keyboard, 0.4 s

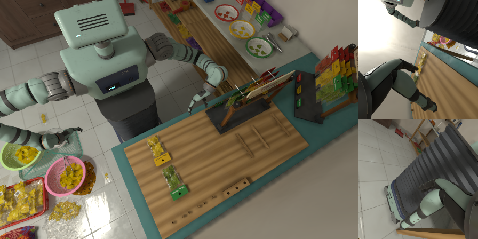R -595 1053 343, 0 100 -1, 49 1 87, 81, tips 13 -10 103, 18 89 104, 3 90 105. L 133 828 431, 7 90 -44, 90 14 42, 81, tips 13 13 102, 17 -88 105, 3 -91 105. Base. Camera 1749, 4 91 41, 100 -4 0

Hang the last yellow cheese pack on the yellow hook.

L> a69 f21 s58 i12 e1 j5 x1
